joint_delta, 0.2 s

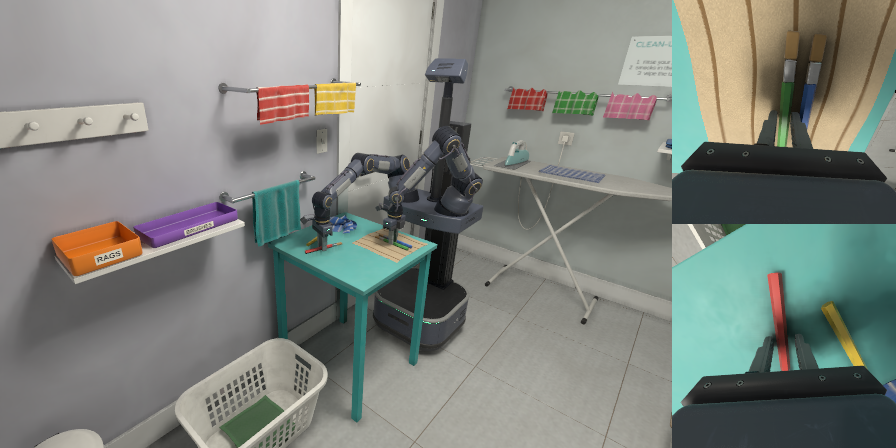R joints -8 78 -19 33 -1 71 22, 684 -160 14, 0 0 -100, -30 -95 0, 31. L joints -20 51 2 106 -35 37 -39, 423 45 21, -1 0 -100, -100 3 1, 19. Torso joints 442. Base. Camera 1764 925 796, -67 -62 -40, -68 73 1

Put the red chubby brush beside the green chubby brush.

R502503501493501505499497 L499483508501507517495500 B500500500
